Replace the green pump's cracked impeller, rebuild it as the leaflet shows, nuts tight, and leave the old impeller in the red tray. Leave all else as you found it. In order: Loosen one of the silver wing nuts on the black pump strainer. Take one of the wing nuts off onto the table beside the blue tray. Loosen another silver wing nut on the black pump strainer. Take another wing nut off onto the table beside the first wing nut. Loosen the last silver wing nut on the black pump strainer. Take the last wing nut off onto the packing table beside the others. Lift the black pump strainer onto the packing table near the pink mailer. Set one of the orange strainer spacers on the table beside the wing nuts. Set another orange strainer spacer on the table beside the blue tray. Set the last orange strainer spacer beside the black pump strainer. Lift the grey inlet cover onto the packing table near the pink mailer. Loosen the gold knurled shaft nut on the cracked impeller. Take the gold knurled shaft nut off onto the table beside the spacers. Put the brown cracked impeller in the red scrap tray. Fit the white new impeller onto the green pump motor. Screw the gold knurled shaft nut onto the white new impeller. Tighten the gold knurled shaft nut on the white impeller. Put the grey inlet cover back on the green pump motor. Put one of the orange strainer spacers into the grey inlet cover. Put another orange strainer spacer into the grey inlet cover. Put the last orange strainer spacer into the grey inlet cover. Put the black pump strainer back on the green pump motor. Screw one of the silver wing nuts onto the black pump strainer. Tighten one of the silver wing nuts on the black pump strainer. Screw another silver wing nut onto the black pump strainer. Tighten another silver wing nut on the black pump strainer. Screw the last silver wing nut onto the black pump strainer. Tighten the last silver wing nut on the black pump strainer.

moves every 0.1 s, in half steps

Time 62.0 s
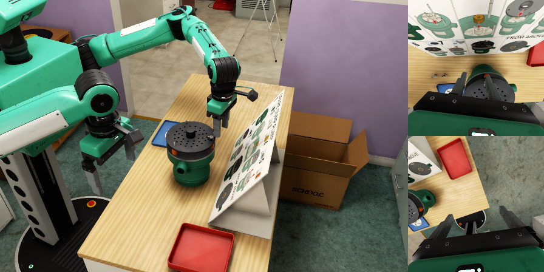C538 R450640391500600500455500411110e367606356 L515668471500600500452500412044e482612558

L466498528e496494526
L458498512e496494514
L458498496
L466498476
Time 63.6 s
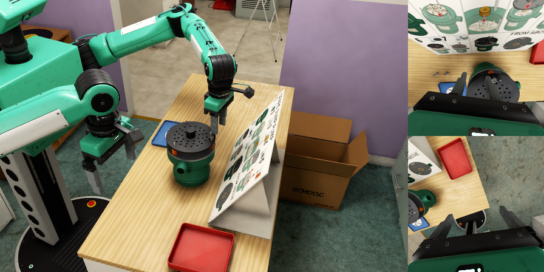C538 R450640391500600500455500411110e367606356 L513668473501600500452500412044e481611562

L454498498
L462498478e498492480
L476498464e500492462
L500498460
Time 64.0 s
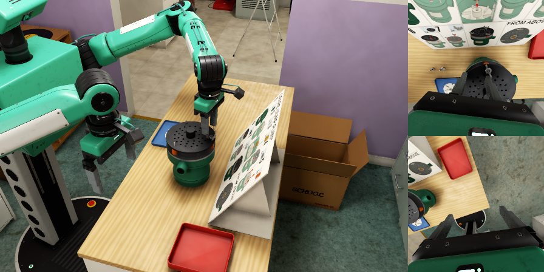C538 R450640392500600500455500410110e367606356 L506667470501600500452500412044e481610560

L520498466
L534498476
L540498484
L538498506
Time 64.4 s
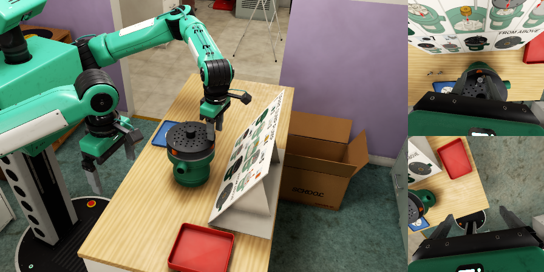C538 R450640391500600500455500411110e367606356 L512667465500600500452500412044e482611553

L530498526
L514498542
L498498546e498496534
L480498540
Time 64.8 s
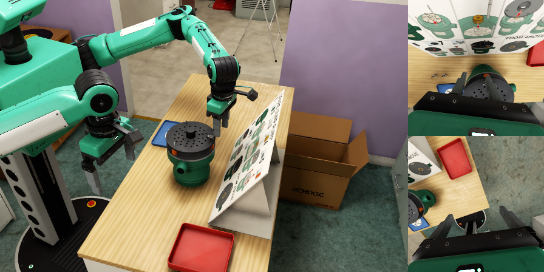C538 R450640391500600500455500411110e367606356 L515667470500600500452500412044e482612558

L468496526
L458498512
L456498500
L462498480
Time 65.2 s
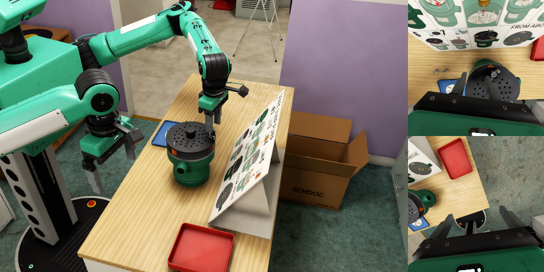C538 R450640391500600500455500411110e367606356 L508667474501600500452500412044e481611563

L476498464
L498498460
L518498466e502502456
L532498474e502504460
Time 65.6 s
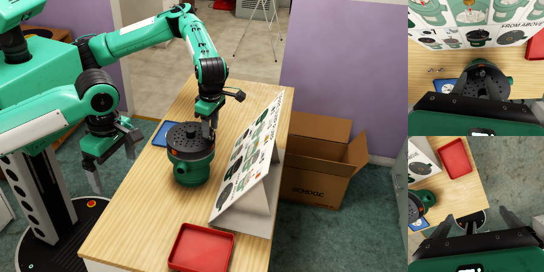C538 R450640391500600500455500411110e367606356 L507667467500600500452500412044e481610556

L538498484e504508466
L538498504e504510486
L532498524e504510506
L516498540e502506526
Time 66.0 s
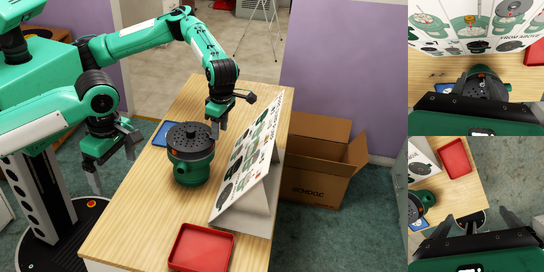C538 R450640391500600500455500411110e367606356 L515667466500600500452500412044e482612554

L500498546e500500534
L482498540
L468496528
L458498514
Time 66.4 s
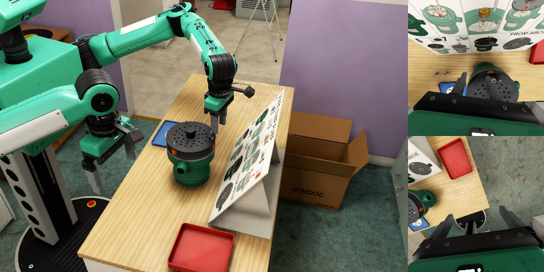C538 R450640391500600500455500411110e367606356 L513667473501600500452500412044e481611561

L456496504
L470484500
L486474500
L496478500
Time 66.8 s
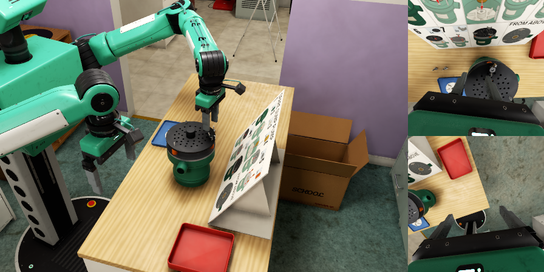C538 R450640391500600500455500411110e367606356 L507664474501600500452500412044e480609564

L498490494500508500500
L502498462500550500500e506506454
L504500432502586500500e508510424
L502500442502568500500
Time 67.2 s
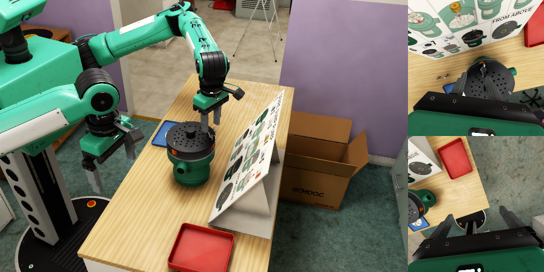C538 R450640392500600500455500411110e367606356 L507663467500600500427500432044e481610556

L500500476500528500500
hold
hold
L498496504
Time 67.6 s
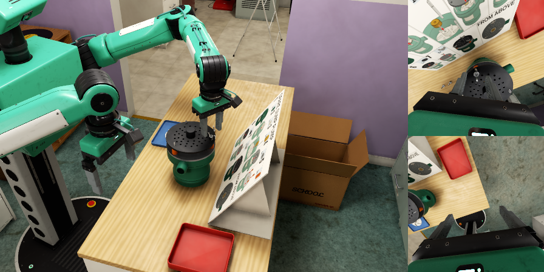C538 R450640391500600500455500410110e367606356 L508664464500600500419500442044e481611553

hold
L498498498
hold
hold
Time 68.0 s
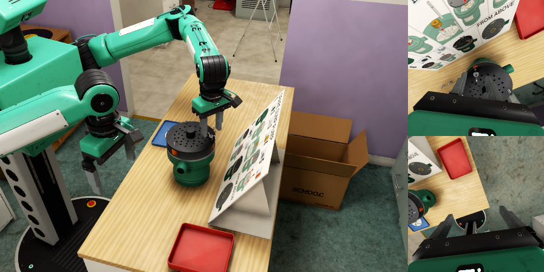C538 R450640391500600500455500411110e367606356 L507664463500600500419500441044e481611553

hold
L500498502
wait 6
L496498504
hold
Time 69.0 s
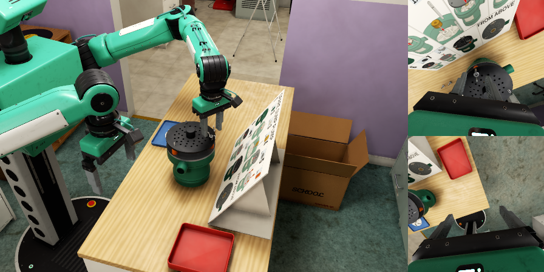C538 R450640391500600500455500411110e367606356 L508664463500600500419500441044e481611553

L498498502
hold
L498500502500508500500
L498504502500546500500
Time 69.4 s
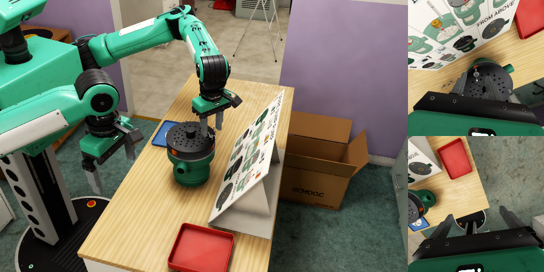C538 R450640391500600500455500411110e367606356 L508664464500600500418500443044e481611553

L496508500500586502500e508522494
L498510500500608502500e508522494
L498510502500612500500e508522494
L498508502500612500500e508524496
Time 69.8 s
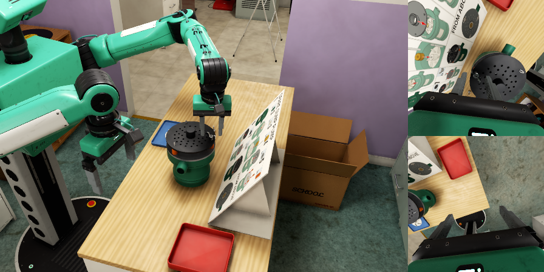C538 R450640391500600500455500411110e367606356 L507666463500600500400500509044e483615553

L498510502500612500500e508524494
L498508502500614500500e506520494
L498508502500612500500e506522496
L498506502500612500500e506522496
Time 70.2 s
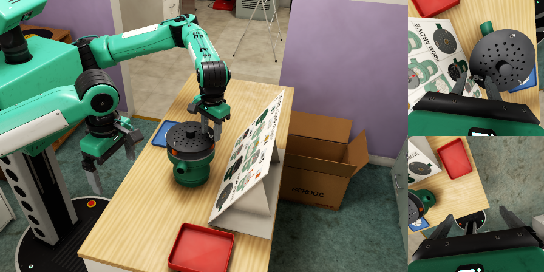C538 R450640391500600500455500411110e367606356 L507668463500600500438500578044e484619553

L498506502500612500500
L498506502500612500500e504518496
L498506502500612500500
L498502502500612500500
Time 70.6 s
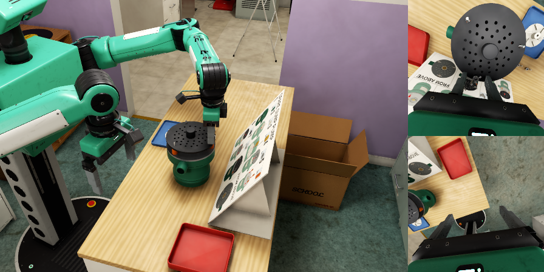C538 R450640391500600500455500411110e367606356 L507669463500600500514500599044e485623553

L498502502500606500460e504514494
L498500500500568500460
L498498500500528500467
hold
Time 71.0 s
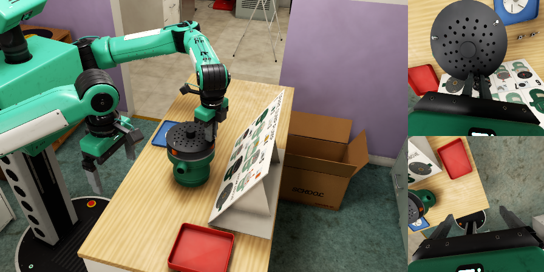C538 R450640391500600500455500410110e367606356 L508670463500600500561500579014e485624553

hold
hold
L498498502500452500500
L498498502500406500500e498492496
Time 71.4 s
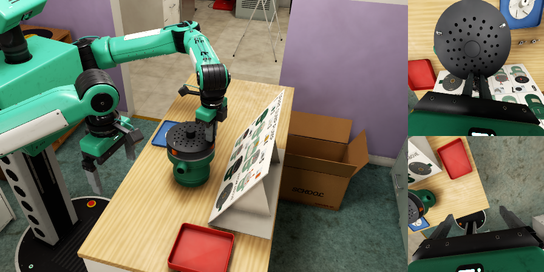C538 R450640391500600500455500411110e367606356 L507670463500600500542500591014e485624553

L498498502500384500500
L498498502500384498500e496486496
L498496502500384498500
L498496502500384498500e496486496
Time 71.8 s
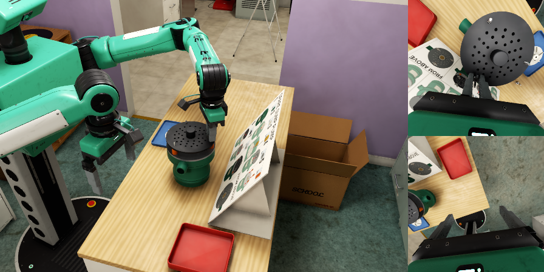C538 R450640391500600500455500411110e367606356 L507670463500600500461500592014e485621553

L498496502500384500500
L498496502500382500500e496486494
L498494502500382498500
L498494502500384498500e496484494
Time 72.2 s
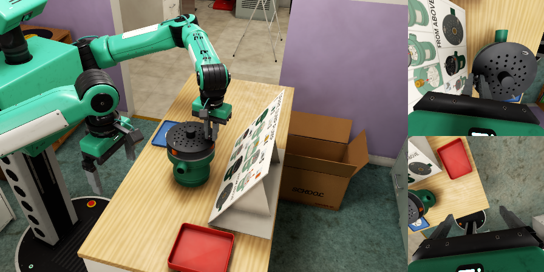C538 R450640391500600500455500411110e367606356 L507670463500600500405500533014e484618553

L498494502500384500500
L498494502500382500500e494480494
L498498502500382500500
L498496502500390498500
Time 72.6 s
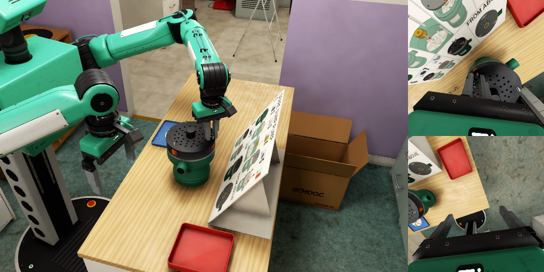C538 R450640391500600500455500411110e367606356 L507669463500600500413500451014e483614553

L498498502500432500500
L498498502500474500500
hold
hold
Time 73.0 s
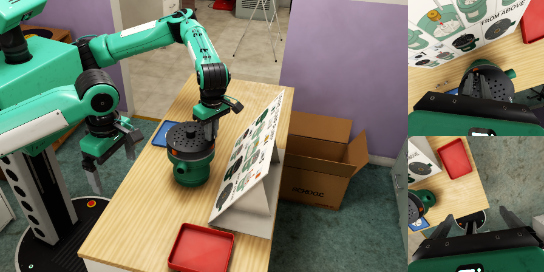C538 R450640391500600500455500411110e367606356 L507669463500600500424500434014e482614553

L498480502
L498464504
L498452512e492478502
L500452524
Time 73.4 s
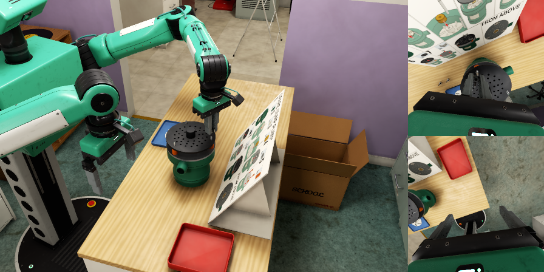C538 R450640391500600500455500410110e367606356 L507662465500600500424500435014e482611554

L502466552500504500500
L506486580500510500500
L511502610500516500500e494514594
L511510628500522502500e489518608
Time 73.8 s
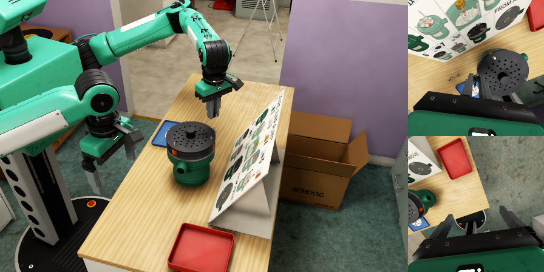C538 R450640391500600500455500410110e367606356 L510660482500600500419500441014e480611568

L511522634500526502500e483528612
L511538630500530500500e479536608
L511562622502532500500
L509578610502532500500
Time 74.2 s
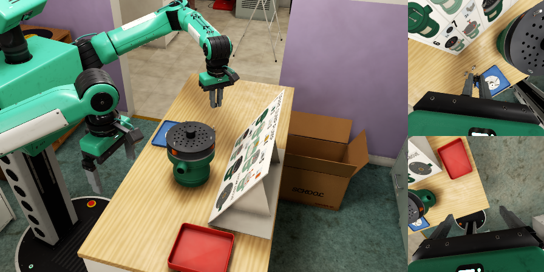C538 R450640391500600500455500411110e367606356 L512670509500600500408500460014e476618592

L507594600502532500500
L506600592500532500500
L504602590500530500500e472548562
L504602588500528500500e470544556
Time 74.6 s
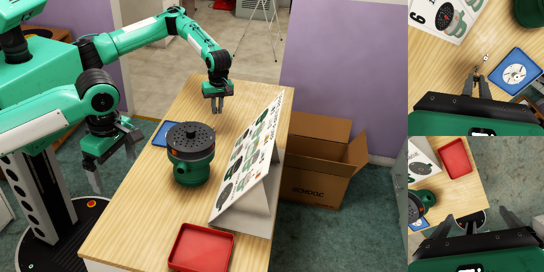C538 R450640391500600500455500410110e367606356 L514691528500600500402500482014e470630608

L504600582500524500500e472542548
L504598574500518500500e476540538
L502586552500512500500e486530522
L500568528e496524508
